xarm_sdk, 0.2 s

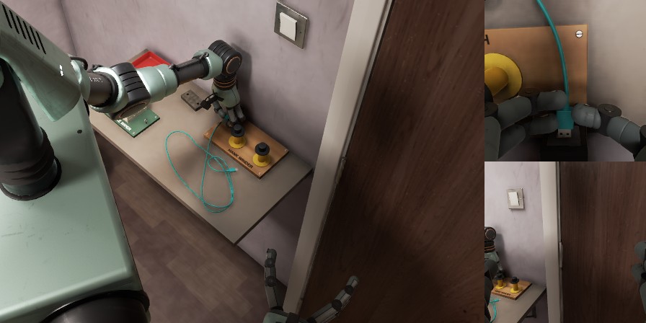R 410 -94 335, 70 71 7, 71 -70 4, 126, tips 0 -75 146, 12 74 147, -12 74 147. L 488 520 35, 2 -2 -100, -34 94 -2, 6, tips 0 14 129, 12 -7 131, -12 -13 131. Base. Camera 134 -403 1195, 24 54 -81, 93 -38 2
right.set_servo_cartesian([409.9, -94.5, 335.0, 30.2, -85.5, -164.7])
right.set_gripper_position(850)
right.move_thumb(0.0, -74.9, 145.6)
right.move_index(11.5, 73.6, 146.7)
right.move_middle(-11.5, 73.6, 146.7)
left.set_servo_cartesian([488.1, 519.8, 34.9, -178.7, 0.6, -160.3])
left.set_gripper_position(43)
left.move_thumb(0.0, 13.8, 129.3)
left.move_index(11.5, -6.7, 130.7)
left.move_middle(-11.5, -12.8, 130.6)
base.move(0.0, 0.0, 0.0)

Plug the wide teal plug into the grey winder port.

right.set_servo_cartesian([410.1, -94.4, 334.9, 30.2, -85.5, -164.7])
left.set_servo_cartesian([494.9, 521.5, 36.1, -179.0, 0.2, -158.3])
left.set_gripper_position(0)
left.move_thumb(0.0, -1.7, 119.4)
left.move_index(11.5, 5.6, 123.1)
left.move_middle(-11.5, 0.6, 123.6)
